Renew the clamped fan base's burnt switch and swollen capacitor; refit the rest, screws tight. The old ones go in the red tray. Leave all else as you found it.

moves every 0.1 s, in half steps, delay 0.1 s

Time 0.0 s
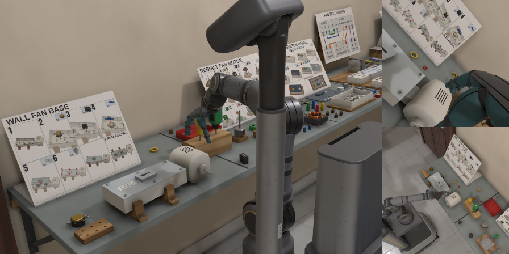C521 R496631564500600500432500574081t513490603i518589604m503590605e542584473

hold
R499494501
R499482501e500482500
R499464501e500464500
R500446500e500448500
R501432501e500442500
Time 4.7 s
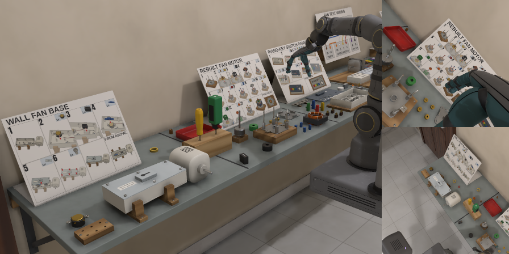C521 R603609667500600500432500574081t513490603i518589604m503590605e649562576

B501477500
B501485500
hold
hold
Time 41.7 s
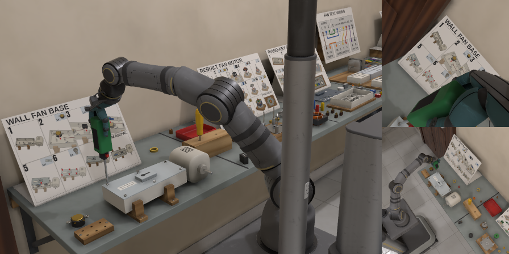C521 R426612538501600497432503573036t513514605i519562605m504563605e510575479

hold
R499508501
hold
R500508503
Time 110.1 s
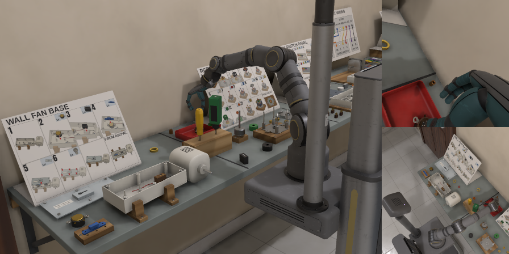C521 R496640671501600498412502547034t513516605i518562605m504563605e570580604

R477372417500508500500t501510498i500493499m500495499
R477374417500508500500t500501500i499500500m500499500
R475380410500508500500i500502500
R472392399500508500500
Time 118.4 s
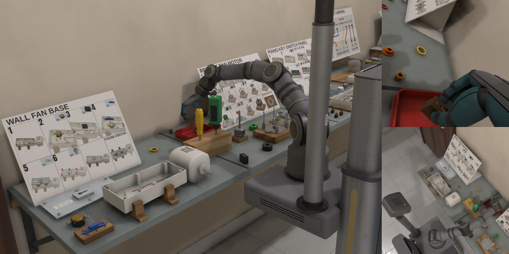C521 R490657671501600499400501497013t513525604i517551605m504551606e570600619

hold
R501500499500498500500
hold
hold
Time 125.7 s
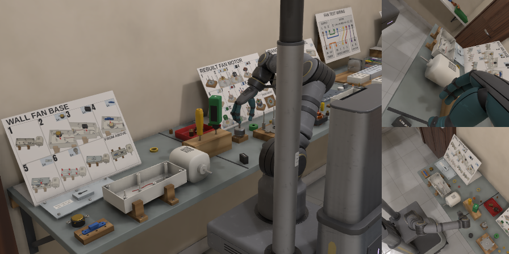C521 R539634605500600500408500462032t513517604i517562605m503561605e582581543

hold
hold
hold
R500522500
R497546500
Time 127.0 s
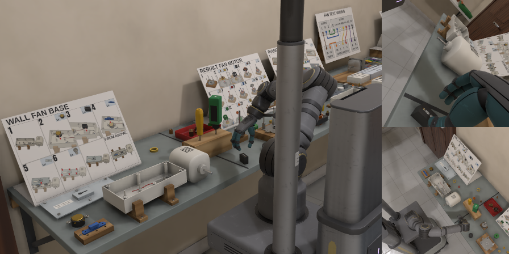C521 R539664605500600500408500462032t513517604i517562605m503561605e586590549

R500544500t500505500i500495500m500495500
R499526501i500495500m500495500
Rt500504500i500495500m500495500
Rt500504500i500494500m500495500
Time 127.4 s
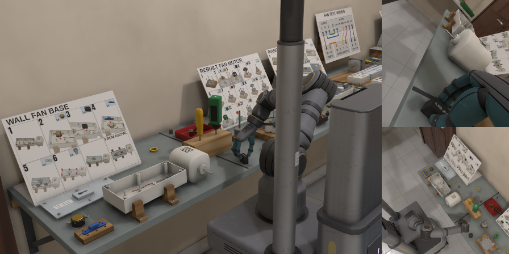C521 R539669605500600500408500462022t513522604i517556605m503556605e586592550

Rt500504500m500495500
R500500500t500504500i500494500m500495500
Rt500499500i500494500m500494500
Rt500503499i500497499m500499499
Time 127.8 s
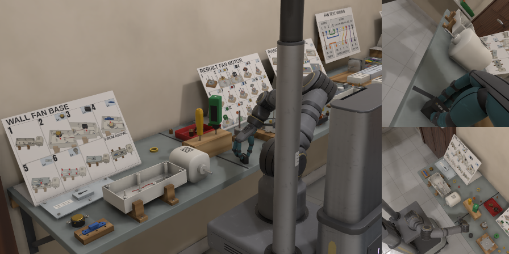C521 R539669605500600500408500462015t513524605i517551606m503552606e586592550

Rt501509498i500496498m500498499
Rt501516495i500494497m500499498
Ri500493497m500497498
Rt501514496i500491497m500495498
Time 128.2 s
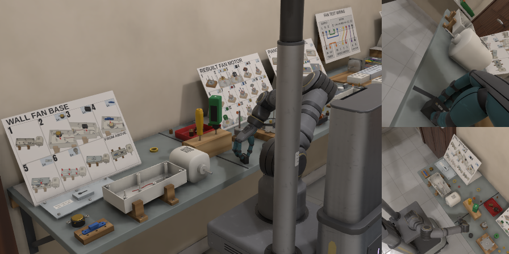C521 R539670605500600500408500462013t513526604i518551605m503552605e586592550

R499488501
R499470501i499490497
R497440500
R496410499
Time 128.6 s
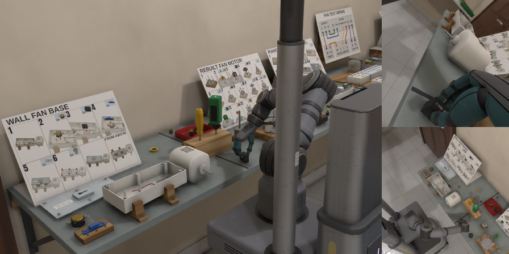C521 R539666605500600500408500462013t513525604i518551605m503551605e586591549

R481394488499506499500
R454392470499520499500e482438447
R425404451500534500500e473426430
R404416439500544500500e464418416
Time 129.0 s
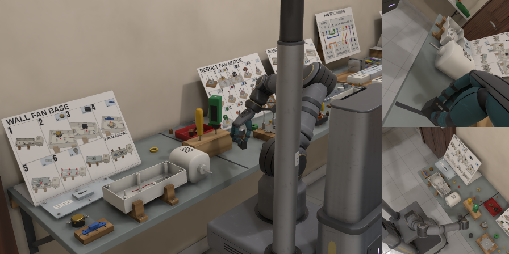C521 R534650602500600500405500469013t513525604i518551605m503551605e583582542

R394432432500548500500
R392450430499550501500
R395466430499550501500
R395480430499552501500
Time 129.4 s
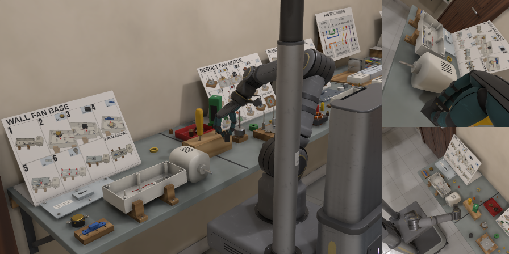C521 R517640591500600501400500495013t513525604i518551605m503551605e575569528

R395492430499552501500
R392500430497552500500
R392506430497552500500
R391506429500552500500
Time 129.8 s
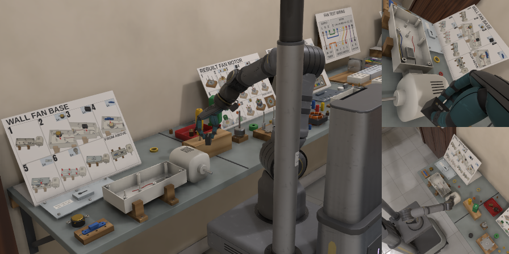C521 R501639580501600500403501523013t513525604i518551605m503551605e565563516

R394506429500550500500e489496471
R395506430501550501500e480496478
R394510432501550501500e466494484
R392516430500550503500e449494490
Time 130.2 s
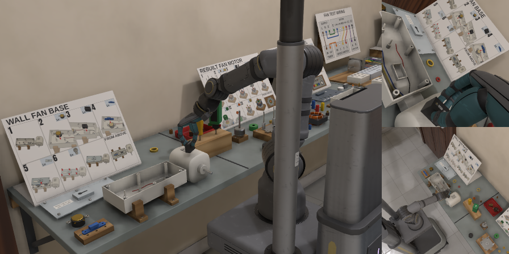C521 R485640570502600500413501549013t513525604i518551605m503551605e562562511

R391524429500550503500e435494496
R395532430500550503500
R409542441500544503500
R437554459
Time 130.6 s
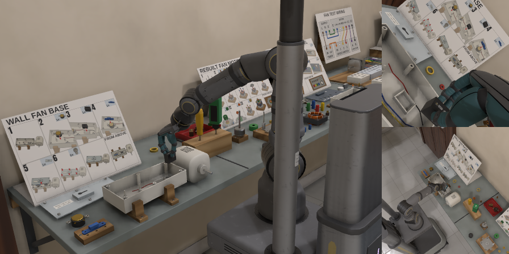C521 R469645559502600500428501569013t513525604i518551605m503551605e550562511

R463564478500516503500
R484566490
R494556497
R500538500
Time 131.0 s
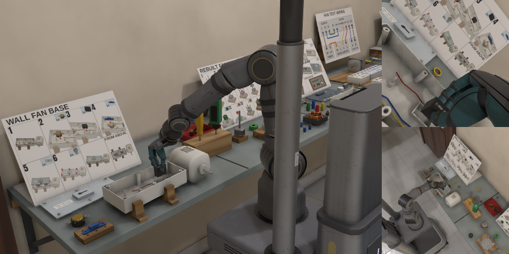C521 R464655556501600500433501574013t513525604i518551605m503551605e540563509

R501518501
hold
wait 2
R500498503501500501500
R500498506503500506500
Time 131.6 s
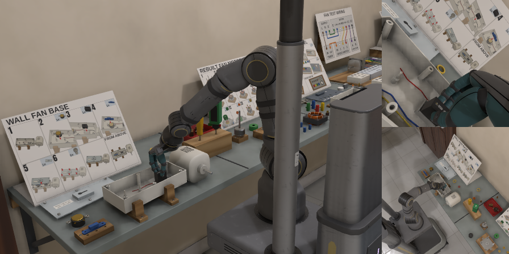C521 R464657556501600500433500574013t513525604i518551605m503551605e539563509

R500498506504500507500
R500500506
R500504503
R501508501
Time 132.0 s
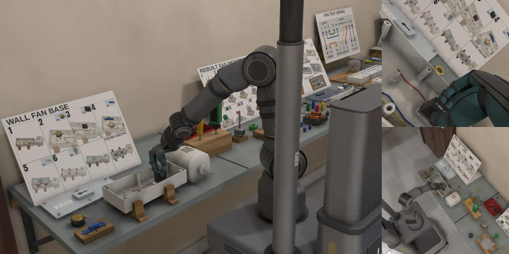C521 R464657556498600502433497574013t513525604i518551605m503551605e539563509

R501512501
R501514501e483504489
R500514500e481504488
R501514501e481504485
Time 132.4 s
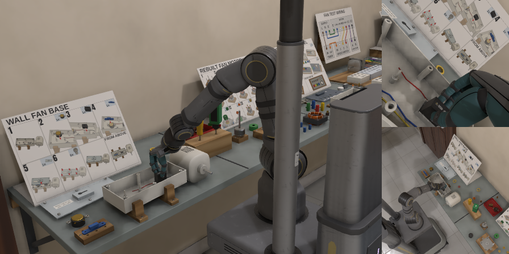C521 R464659556498600502433497574013t513525604i518551605m503551605e537563508

R500514503
R500514503
R500512503
hold
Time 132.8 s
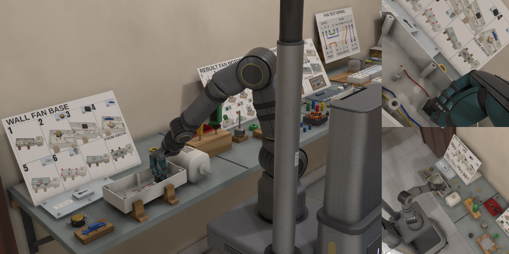C521 R464661556497600502433497574013t513525604i518551605m503551605e535564506

R501498501
hold
hold
hold
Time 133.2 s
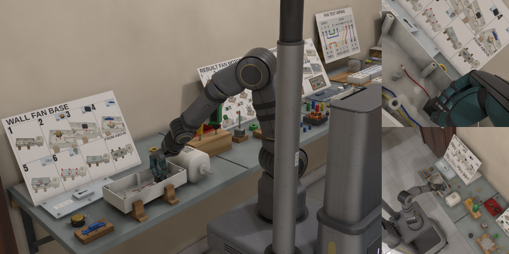C521 R464661556498600502433497574013t513525604i518551605m503551605e535564506

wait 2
R500502503t500508498i500494498m501497499
Rt500501500i500499500m500499500
Rt500499500i500501500m500501500
R500500500t500499500i500502500m499502500
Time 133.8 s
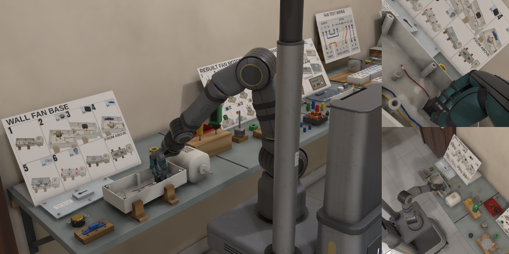C521 R464661556497600502433497574015t513524605i518552606m503552606e535564506

R500498500t500498500i500502500m500503500
R500494500t500498500i500503500m500503500e503500494
R501478501t500495500i500506500m500505500e517496500
R500462503t500498500i500503500m500502500e531492505
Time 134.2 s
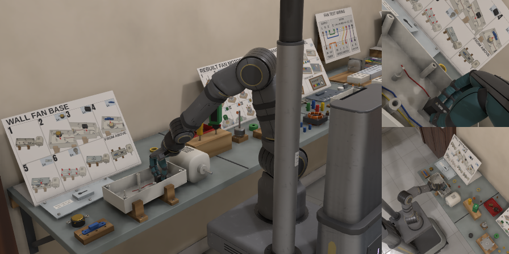C521 R464660556498600502433497574021t513521605i518555606m503555605e535564506

R500448503t500494500i500507500m500507500
R500442503t500490500i500511500m501511500
R501434501t500488500i500513500m501513500
R501426501t500491500
